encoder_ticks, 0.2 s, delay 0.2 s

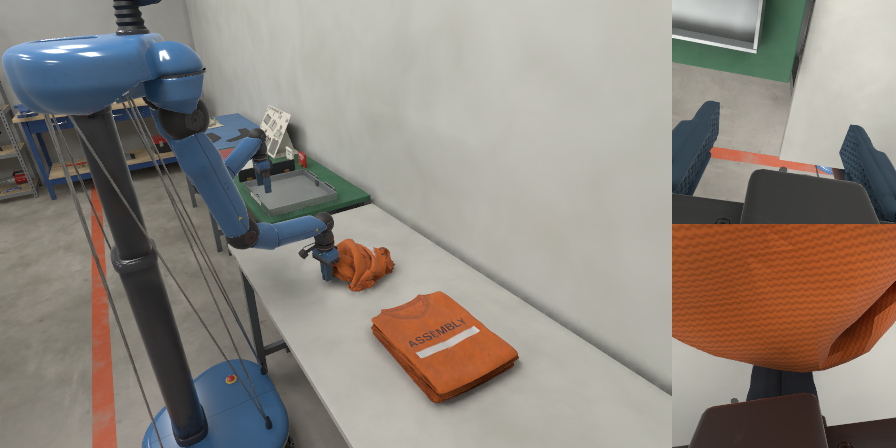R joints -15 9 71 0 -80 1, 470 -108 29, 1 0 -100, 25 -97 0, 5. L joints 30 10 104 0 -114 -30, 435 417 216, 0 0 -100, 0 -100 0, 94. Torso joints 830. Base. Camera -55 -1251 902, 40 79 -46, 88 -47 -5
1873,2154,2857,2049,1139,2058,5,2384,2167,3226,2048,750,1712,94,830,0,0,2048

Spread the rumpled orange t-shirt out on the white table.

1865,2057,3137,2045,1029,2062,0,2384,2168,3224,2048,751,1712,94,830,0,0,2048
